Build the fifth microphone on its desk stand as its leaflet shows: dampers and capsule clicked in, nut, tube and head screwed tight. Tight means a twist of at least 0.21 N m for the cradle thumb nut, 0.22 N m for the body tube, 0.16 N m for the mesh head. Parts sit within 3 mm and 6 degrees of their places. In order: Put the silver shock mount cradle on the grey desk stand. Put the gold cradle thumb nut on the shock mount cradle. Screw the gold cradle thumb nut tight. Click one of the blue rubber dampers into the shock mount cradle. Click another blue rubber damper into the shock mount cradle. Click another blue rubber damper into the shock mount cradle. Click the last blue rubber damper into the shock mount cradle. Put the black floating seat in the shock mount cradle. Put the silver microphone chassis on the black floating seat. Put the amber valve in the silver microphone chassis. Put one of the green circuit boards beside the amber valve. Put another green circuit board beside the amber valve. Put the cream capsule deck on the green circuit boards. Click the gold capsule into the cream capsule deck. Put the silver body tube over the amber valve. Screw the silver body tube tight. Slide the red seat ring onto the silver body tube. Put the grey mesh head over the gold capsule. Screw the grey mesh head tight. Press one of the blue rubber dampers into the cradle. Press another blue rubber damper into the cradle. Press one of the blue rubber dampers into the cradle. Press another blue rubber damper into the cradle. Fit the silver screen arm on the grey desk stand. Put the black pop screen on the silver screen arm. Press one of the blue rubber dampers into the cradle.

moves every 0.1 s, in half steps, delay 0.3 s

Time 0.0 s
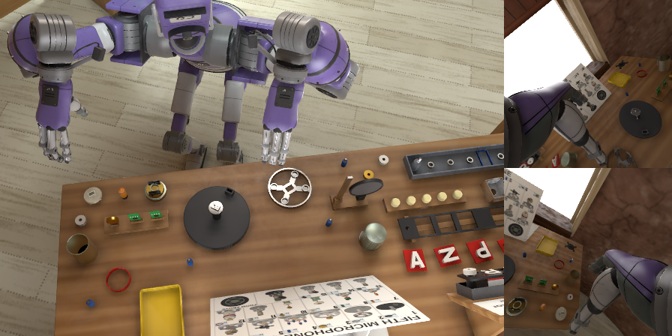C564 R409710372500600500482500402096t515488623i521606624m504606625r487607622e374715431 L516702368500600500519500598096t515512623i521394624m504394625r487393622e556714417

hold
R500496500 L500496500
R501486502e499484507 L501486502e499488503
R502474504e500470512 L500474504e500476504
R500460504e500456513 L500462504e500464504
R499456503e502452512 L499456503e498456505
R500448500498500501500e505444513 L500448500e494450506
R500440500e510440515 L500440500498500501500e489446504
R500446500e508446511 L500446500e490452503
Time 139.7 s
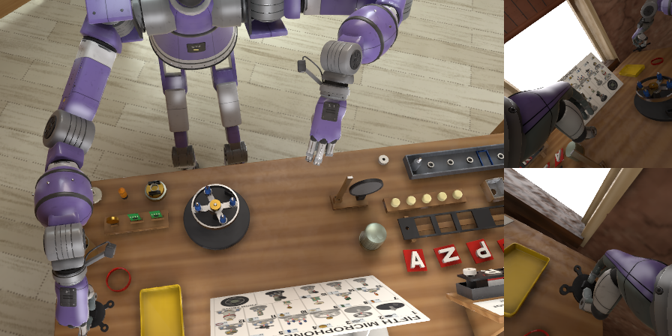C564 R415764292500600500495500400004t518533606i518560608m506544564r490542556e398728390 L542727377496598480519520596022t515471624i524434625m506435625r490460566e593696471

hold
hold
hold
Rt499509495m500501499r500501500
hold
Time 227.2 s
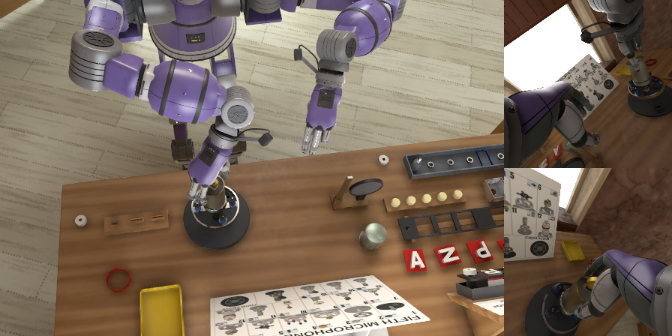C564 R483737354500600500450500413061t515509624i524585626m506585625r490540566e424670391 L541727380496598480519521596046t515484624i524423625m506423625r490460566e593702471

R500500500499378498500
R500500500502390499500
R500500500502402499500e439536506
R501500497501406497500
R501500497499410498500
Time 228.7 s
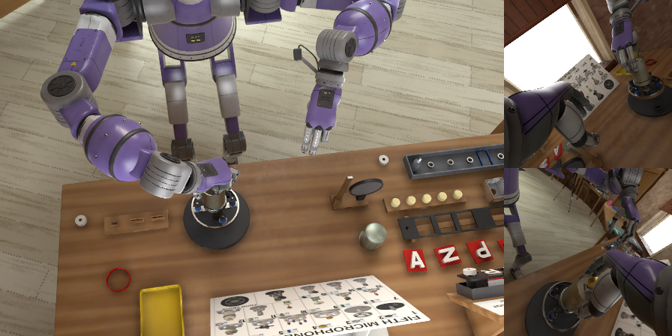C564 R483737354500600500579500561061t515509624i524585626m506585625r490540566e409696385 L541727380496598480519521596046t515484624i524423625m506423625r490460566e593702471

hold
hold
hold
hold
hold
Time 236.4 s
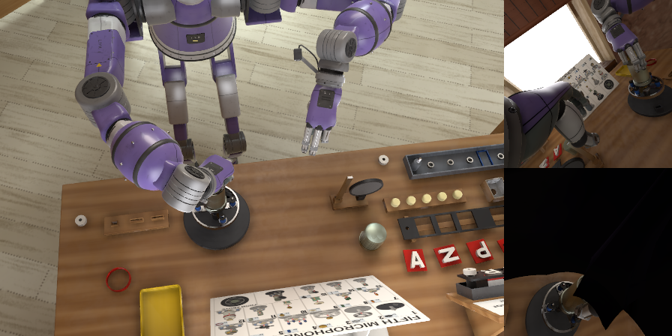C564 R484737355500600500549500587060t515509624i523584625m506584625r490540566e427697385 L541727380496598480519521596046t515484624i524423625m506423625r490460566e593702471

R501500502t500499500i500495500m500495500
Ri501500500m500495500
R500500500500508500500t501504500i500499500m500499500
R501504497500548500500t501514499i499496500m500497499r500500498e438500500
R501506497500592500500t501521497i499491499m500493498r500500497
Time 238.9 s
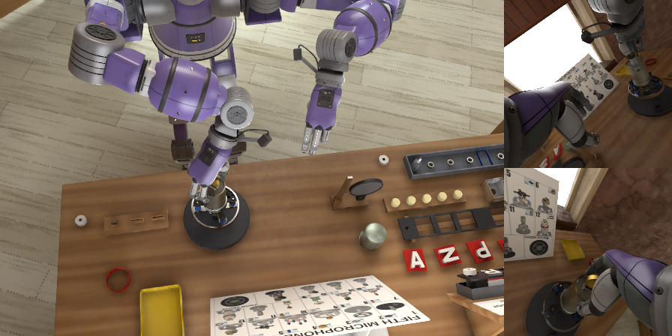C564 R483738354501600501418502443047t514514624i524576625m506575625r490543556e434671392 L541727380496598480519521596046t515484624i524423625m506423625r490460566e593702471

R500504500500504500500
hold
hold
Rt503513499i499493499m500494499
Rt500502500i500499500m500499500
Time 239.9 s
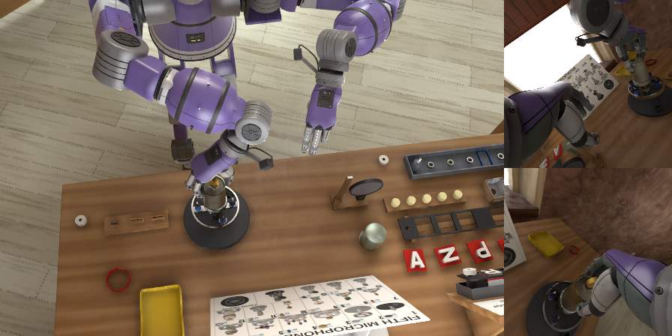C564 R483738355501600500406501466051t514512624i524578626m506577625r490543556e440673392 L541727380496598480519521596046t515484624i524423625m506423625r490460566e593702471

R501498497498410501500t501497500m500508500r500498506
R500498500498386501500m500505500r500497507e414466501
R500498500500378500500m500501500r500499506
R500498500502380499500r500500504e392488502
R502498499502382499500
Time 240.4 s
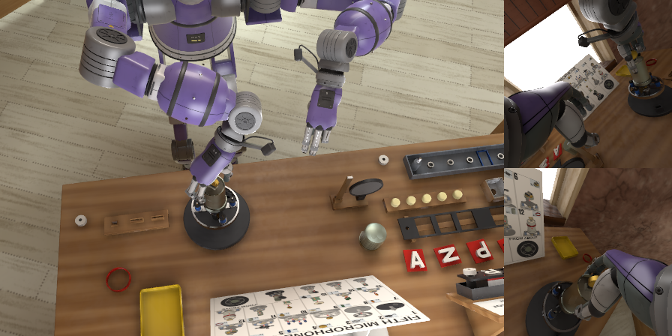C564 R483738354500600500436500423062t515508624i524584626m506586625r490541561e430669392 L541727380496598480519521596046t515484624i524423625m506423625r490460566e593702471

R502498499500378500500e391516505
R500500500499380498500r500500501
R500498500499392498500
R499500498500404500500
R501498497502410499500e459538500
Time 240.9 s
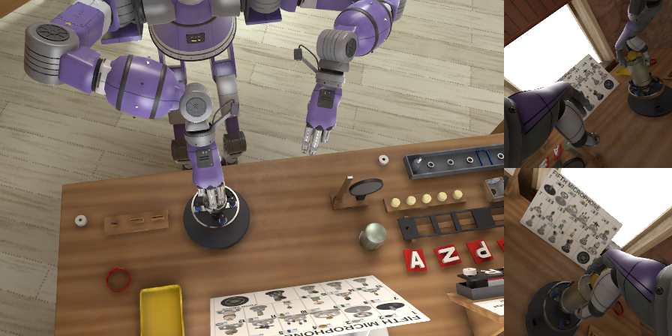C564 R484738355499600501537501407062t515508624i524585625m506585625r490540565e403670393 L541727380496598479519521596046t515484624i524423625m506423625r490460566e593702471

R501500497502412499500
R501500497501414497500
R499500498502412499500
R499500498500406500500
R500500500500398500500
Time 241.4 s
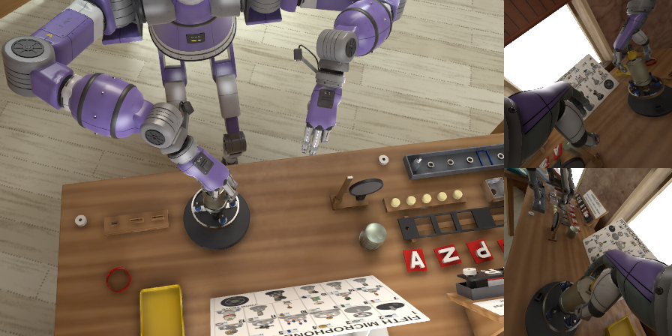C564 R484738355499600500590501456062t515508624i524585625m506585625r490540566e394679392 L541727380496598480519521596046t515484624i524423625m506423625r490460566e593702471

R501502502501390502500
R501502502501384502500e607526478
R501502502501382502500
R501500502501390502500
R502500504501432502500
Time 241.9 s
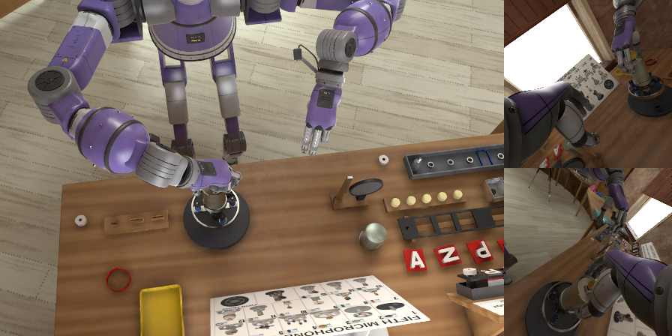C564 R484737355500600500591500542062t515508624i524585625m506585625r490540566e403694386 L541727380496598480519521596046t515484624i524423625m506423625r490460566e593702471

R501498502499474503500
hold
hold
hold
hold
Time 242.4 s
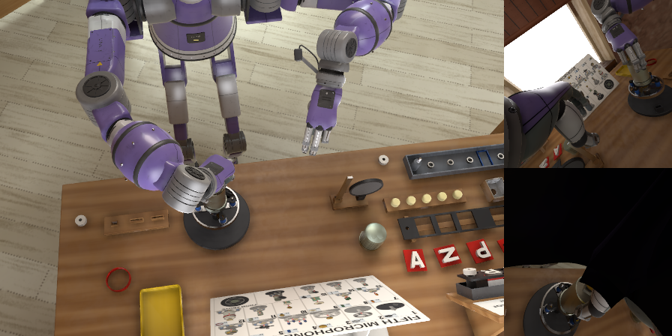C564 R484737355500600500549499587062t515508624i524585625m506585625r490540566e427696385 L541727380496598480519521596046t515484624i524423625m506423625r490460566e593701471

hold
Rt500504500i500497500m500497500
Rt500506500i500495500m500495500
Rm500495500
Rt500500501i500495500m500495500
Rt500499500i500495500m500495500
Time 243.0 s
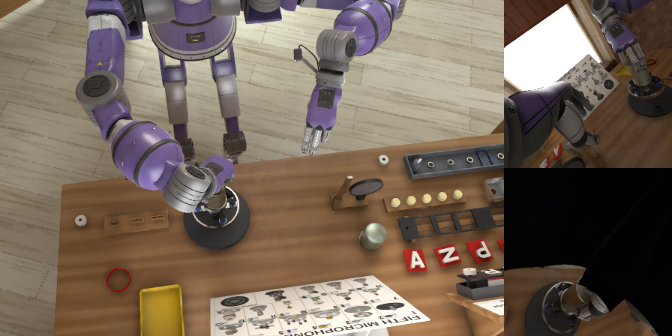C564 R484737355500600500549500587059t515510624i524583625m506584625r490540566e427696385 L541727380496598480519521596046t515484624i524423625m506423625r490460566e593701471

R500500500500502500500i500495500m500495500
Ri500495500m500495500
R501500497500510500500i500494500m500499500
R501504497500548500500t500508500i499497499m500497499r500500499e439500497
R498508496499590498500t501517499i499495499m500494498r500500497
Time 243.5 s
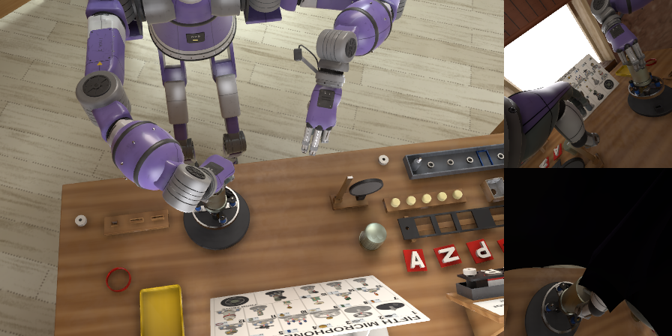C564 R484737355499600500550500587051t515510624i524576626m506577625r490540566e427696385 L541727380496598480519521596046t515484624i524423625m506423625r490460566e593701471

R496506497499614498500t502523497i498492498m500491497e364494510
R498502496499620498500i499490498r500500497
R500502500501616497500t503521497i498488498m500489498r500500497e401466527
R500500500500606496500e429442529 Le501492502
R500500500500598496500r500500497
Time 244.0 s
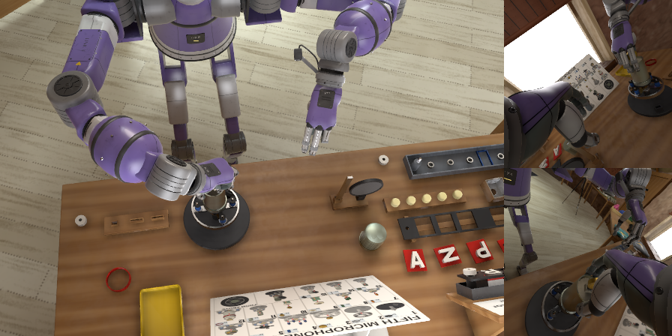C564 R484738354499600499591502541047t514513624i524575625m506575625r490540563e404694386 L540727380496598480519521596046t515484624i524423625m506423625r490460566e593703471

R498500501501592497500e484424525
R498500501501586497500r500501497
R498502501500586500500e514446513
R500502500500588500500e526470502
R500502500500590500500i499488498r500501498
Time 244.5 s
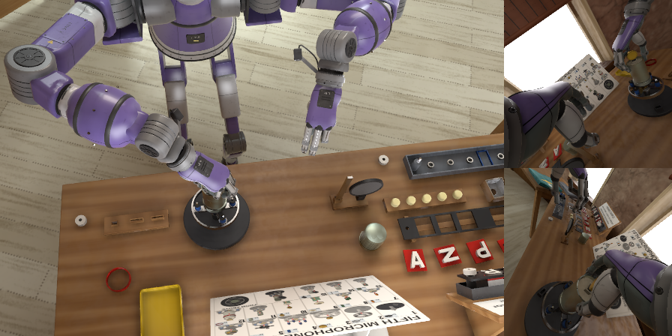C564 R484738354499600500592501461047t514513624i524575625m506575626r490541559e394681392 L541727380496598480519521596046t515484624i524423625m506423625r490460566e593702471

R500502500500598500500
R500502500498612501500e588466495
R500502500498622501500
R501502502498622501500e614484497
R501502502500622500500
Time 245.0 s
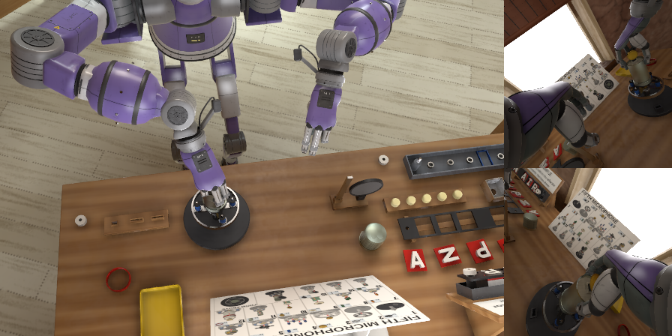C564 R483738354500600502537501407047t514513624i524575625m506575626r490542556e402672392 L541727380496598480519521596046t515484624i524423625m506423625r490460566e593702471

R498502501501620502500e607512501
R499502503501622502500
R501502502499612503500
R502502504499572503500
R501502502501530502500t504521497m499489497r500501500
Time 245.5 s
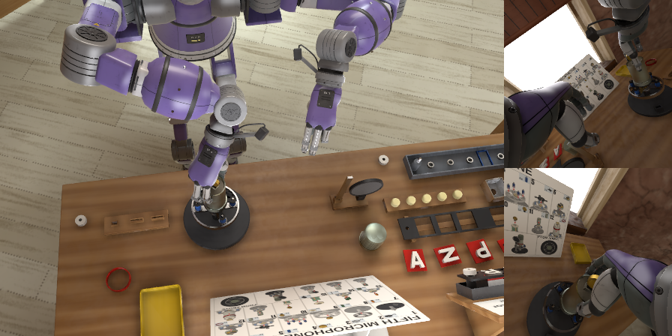C564 R483738354502600501436502423047t514513624i525575625m506575626r490542556e428669392 L541727380496598480519521596046t515484624i524423625m506423625r490460566e593702471

R501502502
hold
hold
Rt503516498i498491499m500492498
R500502500500498500500t501505500i499497500m500497500
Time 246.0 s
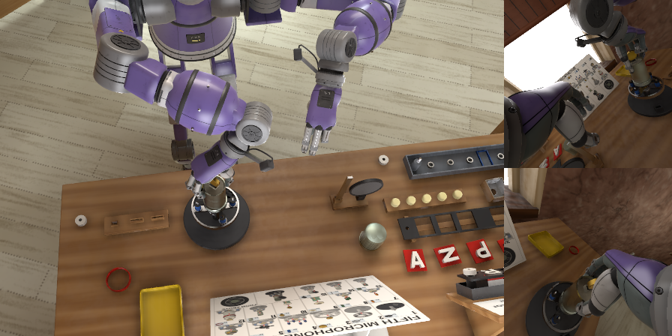C564 R483738354501600500406501467047t515513624i525575625m506575625r490543556e440675392 L541727380496598480519521596046t515484624i524423625m506423625r490460566e593702471

Rt500499500i500501500m500501500
Rt499499500m500501500
R502502499t500498500i500501500m500502500
R502502499500492500500t500498500i500502500m500502500
R502500499500452500500t500495500i500507500m500507500r500499501e471476502
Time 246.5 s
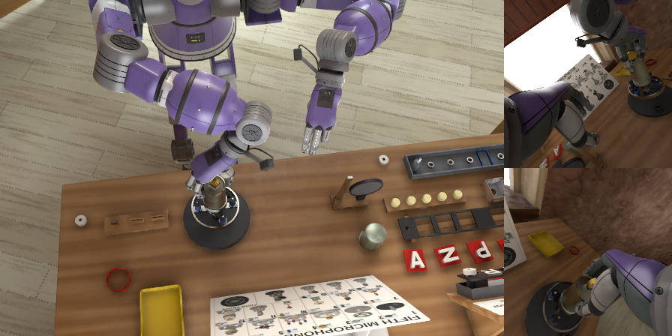C564 R483738354500600500406500466049t516512625i524576626m506576626r490543556e440674392 L541727380496598480519521596046t515484624i524423625m506423625r490460566e593702471

R501498497500408500500i500509499m500509499r500499505
R499496498500384500500t500499500i500506499m501508499r500497507
R500498500500382500500i499502500m501502500r500498507e400478500
R500498500500380500500r500499505
R501498502500380500500t500501500r500500503e393502504
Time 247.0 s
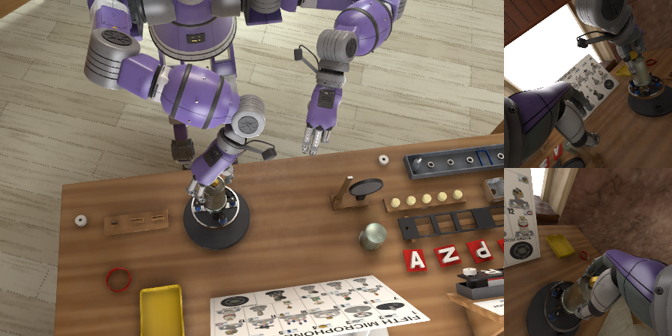C564 R483738354500600500429500430063t515507625i524585625m506585625r490542559e429670392 L541727380496598480519521596046t515484624i524423625m506423625r490460566e593701471

R500498500500380500500i500499500
R500500500500382500500r500500501e401528506
R499500498500394500500
R499498498501402497500
R501498497501410497500
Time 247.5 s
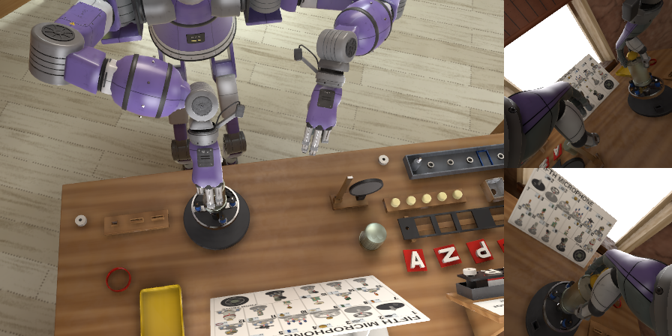C564 R484738354499600500527501404062t515508625i524585626m507585626r490540565e403671392 L541727380496598479519521596046t515484624i524423625m506423625r490460566e593701471

R501500497501414497500
R501500497500416500500
R498502496500412500500
R499502498500406500500
R500502500501400502500
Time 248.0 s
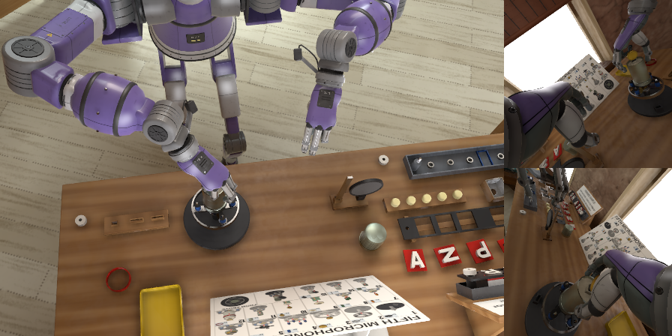C564 R484738355499600500586501449062t515508625i524585625m507585626r490540566e394680392 L541727380496598480519521596046t515484624i524423625m506423625r490460566e593701471

R501500502501390502500
R501500502501384502500e607522478
R501502502501382502500
R501500502500388500500
R499502503501430502500
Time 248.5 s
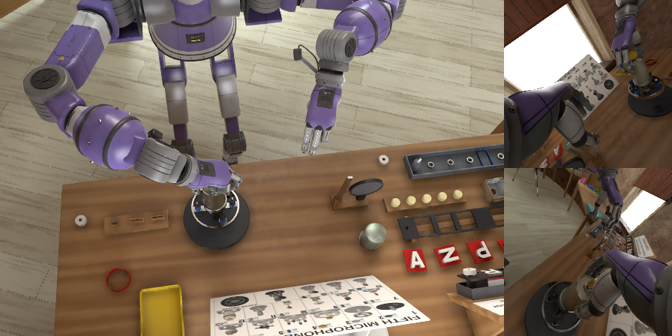C564 R484738354499600499594501533062t515508625i524585625m507585626r490540566e403695386 L541727380496598480519521596046t515484624i524423625m506423625r490460566e593701471

R498498501499472503500
hold
hold
hold
hold
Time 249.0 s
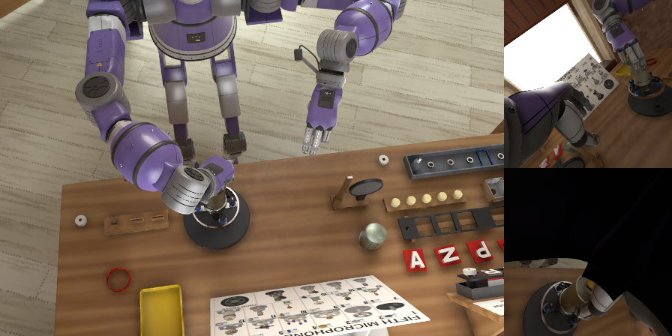C564 R484737355501600500549499587062t515508625i524585625m507585626r490540566e427696385 L541727380496598480519521596046t515484624i524423625m506423625r490460566e593701471

hold
R500500500t500503500i500497500m500496500
Rt500505500i500495500m500495500
R502500499498502501500m500495500
Rt500504500i500495500m500495500
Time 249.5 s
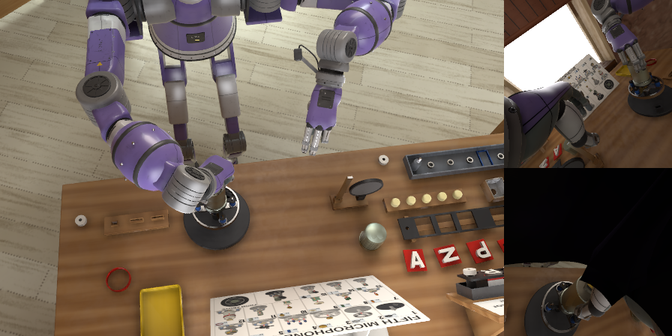C564 R484737355500600500549500587062t515508625i524585625m507585626r490540566e427696385 L541727380496598480519521596046t515484624i524423625m506423625r490460566e593701471

Rt500499500i500495500m500494500
Ri500495500m500494500
R501498502i500501500m500498500
R500500500500510500500t500509499i500498500m500498499r500500499
R499504498500548500500t501518498i499494499m500495498r500500497e436496499
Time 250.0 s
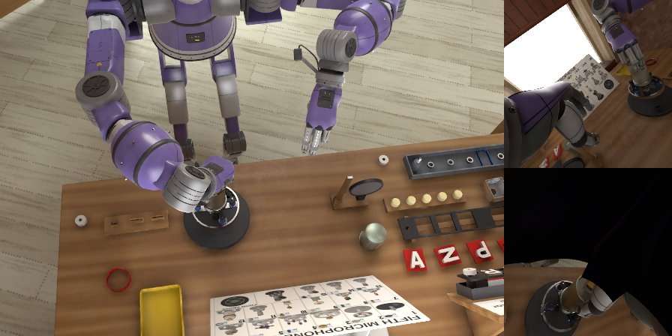C564 R484737355500600499550501587051t515512625i524578626m506577626r490540566e427696385 L541727380496598480519521596046t515484624i524423625m506423625r490460566e593701471

R499508498500590500500t501523496i499490498m499491497
R497506499501614497500t502521497r500500497
R498504501501616497500t503522497i499489499m500490498r500500497e381486520
R500504500501614497500t504521497
R501502502501606497500r500500497e431444528 Le499500498
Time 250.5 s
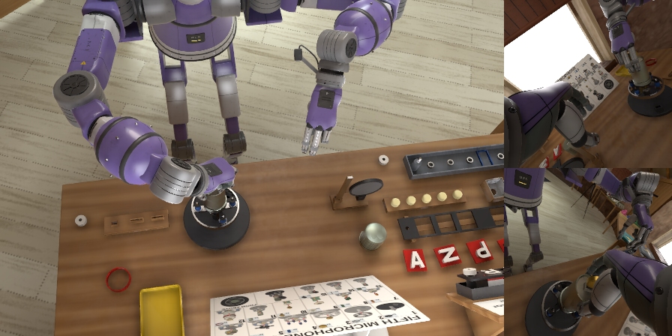C564 R484738354499600499580502560047t513514624i524576625m506576625r490540563e416695385 L541727380496598480519521596046t515484624i524423625m506423625r490460566e593701471

R501502502500596496500i499489498
R501504502500590496500r500501497e479426525
R501504502501586497500
R501504502502586499500e516446512
R501504502500586500500t505522496m499490497r500501498e521486497
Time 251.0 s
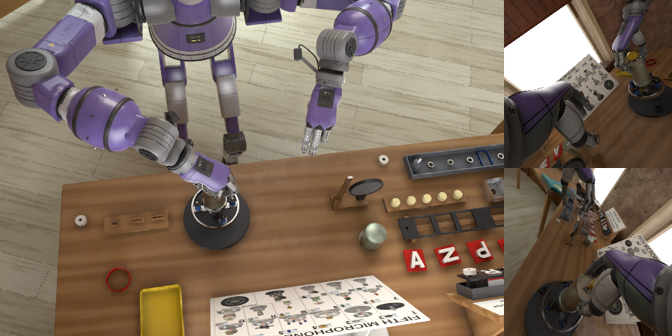C564 R484738354499600500595501470047t514514624i524576626m507575625r490541559e395685390 L541727380496598480519521596046t515484624i524423625m506423625r490460566e593702471

R501504502499592498500e532508487
R502504499499604498500
R502504499500614500500
R502504499498618501500
R503504501498618501500e610488492
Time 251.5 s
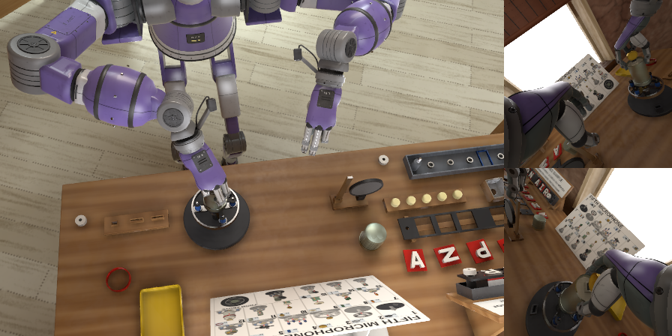C564 R483738354500600501537501407047t514514624i524576625m506575625r490542556e401676391 L540727380496598480519521596046t515484624i524423625m506423625r490460566e593702471

R503504501498620501500
R501504502499604503500e602496503
R501504502499564503500
R500504500499524503500
R500506500
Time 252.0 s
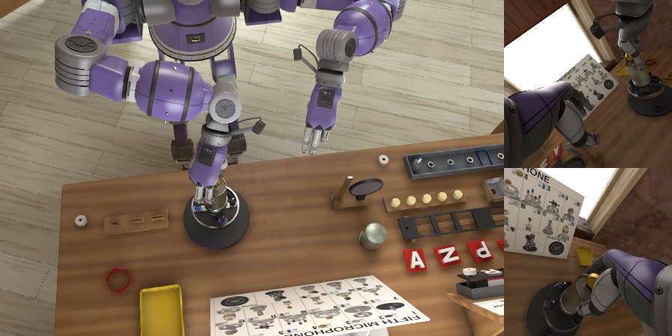C564 R483738354501600501448501415047t515514624i524576625m506575625r490542556e421674389 L541727380496598480519521596046t515484624i524423625m506423625r490460566e593702471

hold
R502504499500500500500
R502500499
hold
hold
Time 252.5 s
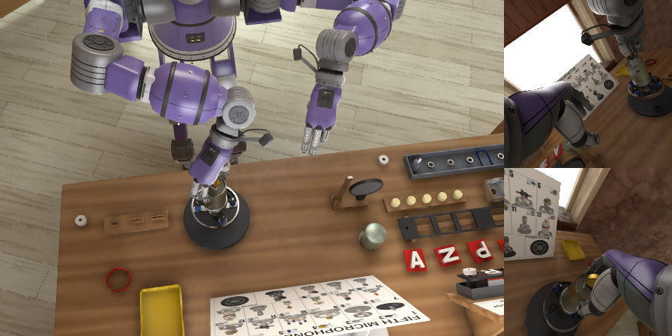C564 R483738354500600500433500426047t515514624i524576625m506575625r490542556e429673390 L541727380496598480519521596046t515484624i524423625m506423625r490460566e593702471

R500502500
R500500500
hold
hold
hold
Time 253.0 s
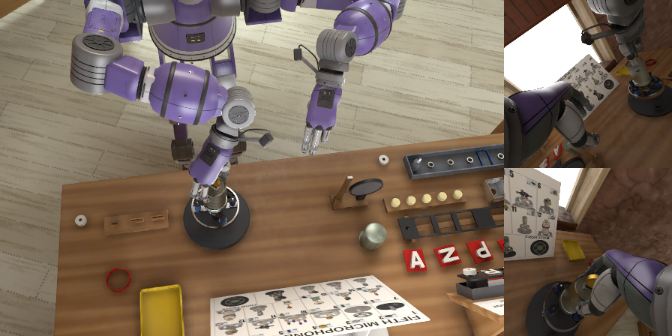C564 R483738354500600500433500426047t515514624i524576625m506575625r490542556e429673390 L541727380496598480519521596046t515484624i524423625m506423625r490460566e593702471

R502502499t503518497i499490498m500492498r500501500
R502506499t501508499i499496499m500497499
Rt500499500i500501500m500501500r500499500
Rt500499500i500501500m500501500r500499500
R502504499500498500500t501498500i500501500m500501500
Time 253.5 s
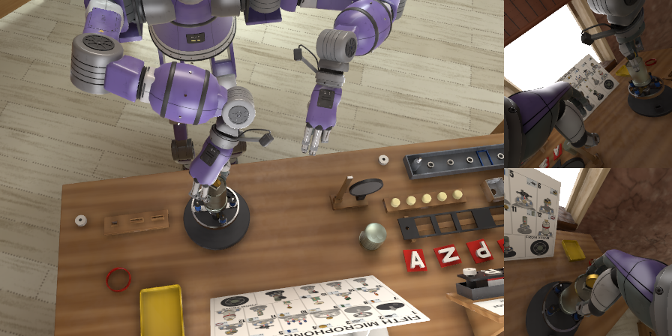C564 R483738354500600500433500426047t515514624i524577625m506575625r490543556e429673390 L541727380496598480519521596046t515484624i524423625m506423625r490460566e593702471

R502502499500492500500t501498500i500502500m500502500
R500500500500458500500t501496500i500505500m500505500r500500501
R500498500500422500500t500496500i500507500m500508500r500499505
R498496501500400500500t499498500i500505500r500499506e408494502
R500496500500396500500i500502500m500503500r500499506
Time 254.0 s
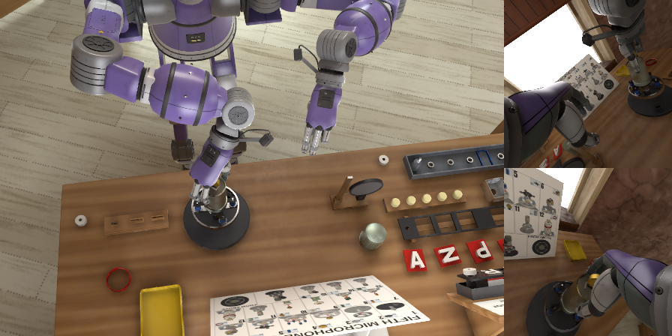C564 R484739354500600500442500419055t516510624i524580625m506580625r490542556e426673390 L541727380496598480519521596046t515484624i524423625m506423625r490460566e593702471

R500498500500394500500r500499505e402510508
R502498499502396499500r500499504
R500498500502396499500
R500498500500398500500e436532508
R499498498499402498500
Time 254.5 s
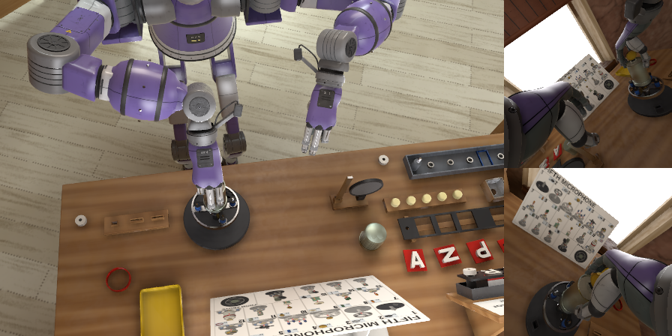C564 R484738354499600500520501402062t515508624i524585625m506585625r490540564e408674390 L541727380496598479519521596046t515484624i524423625m506423625r490460566e593702471

R501498497501410497500
R499500498501436497500
R499500498501470497500
hold
hold
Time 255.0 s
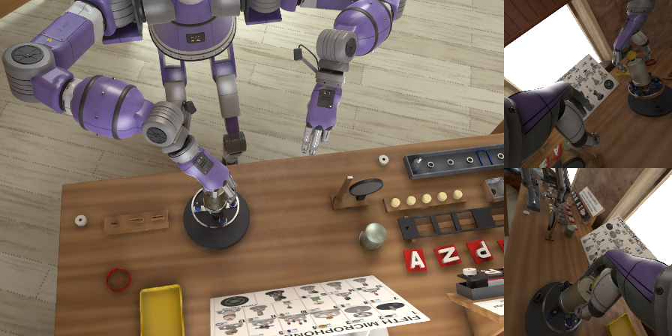C564 R484738354499600500587501451062t515508624i524585625m506585625r490540566e394682391 L541727380496598480519521596046t515484624i524423625m506423625r490460566e593702471

R500500500
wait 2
Rt500505500i500496500m501496500
Rt500506500i500495500m501495500
Ri500495500m500495500
R502500499t500504500i500495500m500495500
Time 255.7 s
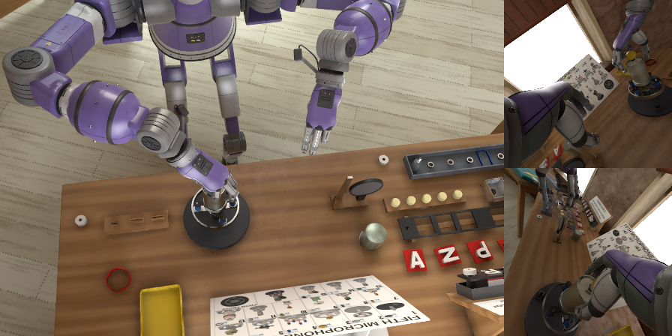C564 R484737354500600500590500457062t515508624i524585625m506585625r490540566e393685391 L541727380496598480519521596046t515484624i524423625m506423625r490460566e593702471

R502500499500502500500t500499500i500495500m500495500
Ri500495500m500495500
Rt500501500i500499500m499500500
R500502500500504500500t501515499i500496499m500497499r500501499
R500508500500524500500t502527495i499491498m500492497r500500497e506478503
